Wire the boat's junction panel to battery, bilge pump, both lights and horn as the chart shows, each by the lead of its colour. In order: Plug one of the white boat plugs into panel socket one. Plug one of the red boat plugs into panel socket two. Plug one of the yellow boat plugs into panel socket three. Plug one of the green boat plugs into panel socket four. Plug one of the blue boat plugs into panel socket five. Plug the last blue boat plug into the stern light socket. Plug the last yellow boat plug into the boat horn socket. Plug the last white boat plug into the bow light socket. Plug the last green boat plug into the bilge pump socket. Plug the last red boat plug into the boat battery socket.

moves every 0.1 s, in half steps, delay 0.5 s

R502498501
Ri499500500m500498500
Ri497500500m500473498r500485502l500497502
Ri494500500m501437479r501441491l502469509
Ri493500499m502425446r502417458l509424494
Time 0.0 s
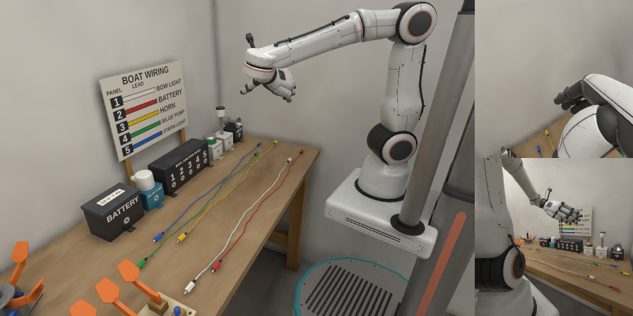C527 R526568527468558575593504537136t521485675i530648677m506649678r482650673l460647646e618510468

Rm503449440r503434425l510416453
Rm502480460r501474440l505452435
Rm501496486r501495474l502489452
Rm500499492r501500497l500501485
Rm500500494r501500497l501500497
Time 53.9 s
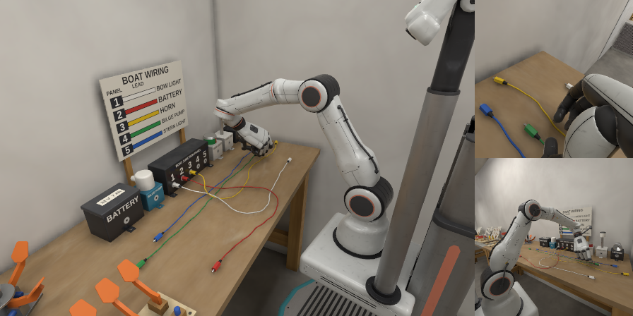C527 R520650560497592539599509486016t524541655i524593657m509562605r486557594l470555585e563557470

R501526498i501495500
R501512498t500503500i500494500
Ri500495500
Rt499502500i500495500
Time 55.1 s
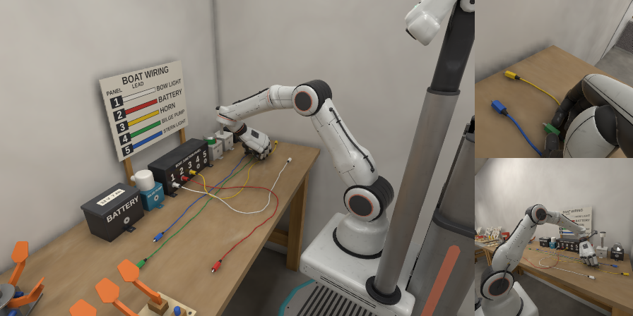C527 R521660569497592539599509486003t524548655i526582657m509562605r486557594l470555585e559562477

R503498499l500500498
R501488498m500500498
R498476495i500497499r500501499l501500499
R493458489497492501500i500497499m500500498r500501498l501500498
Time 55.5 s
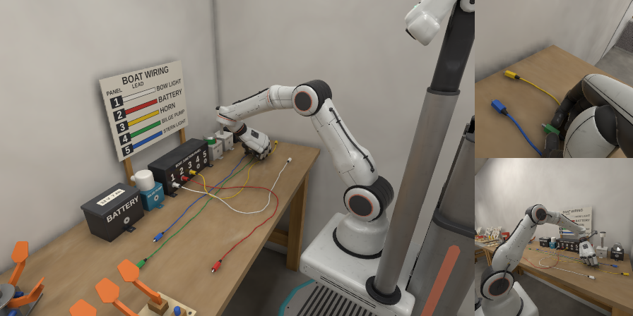C527 R521660568497592539599509486002t524548654i526580656m509562603r486557592l470556583e559562477

R489442483497482503500t501504499i501496499m500500496r500501496l501501497
R483434470496474505500m500500496r500501496l501501497
R475438459494470504500t501505498i501495498m500500496r500501496l501501497
R466452453494468504500t501507497i501494497m500501496r500501496l500501497
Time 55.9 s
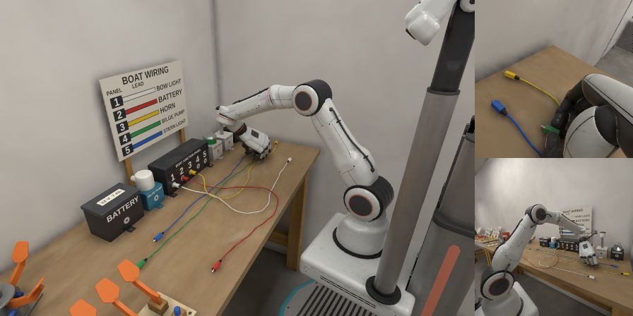C527 R521659568497592539599509486000t524550654i526580656m509562599r486558588l469557580e560562477

R461464450494466504500i501493497
R462476448493466506500t501508497m500501498r499501498
R462482448492466505500t501509497i501492496
R463490450492466505500t501510496i501491495r500501500
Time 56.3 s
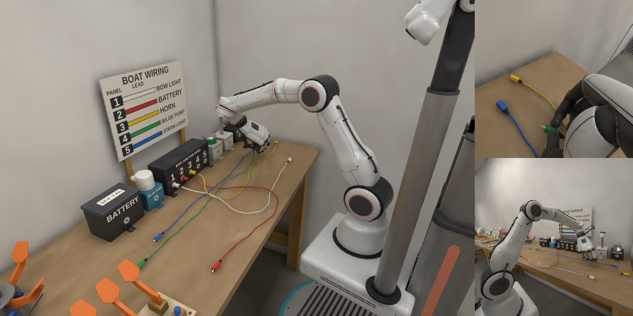C527 R518648564491593536599511498000t524550654i527579656m509562595r486559584l470557577e564556471

R463494450493466506500i501490495
R461498450493466506500t502511495r500501499
R461498450493466506500
R460500451493466508500m500501499l500501499
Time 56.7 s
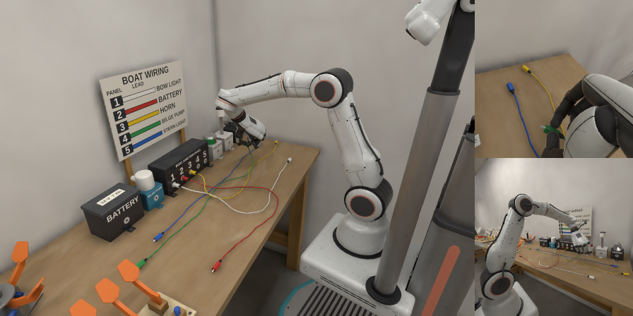C527 R509640553480594528597515522000t524550654i527579657m509563591r486560581l469558574e570551461

R460502451493466508500
R456506452492464505500
R453510453492464505500
R448518455493466508500
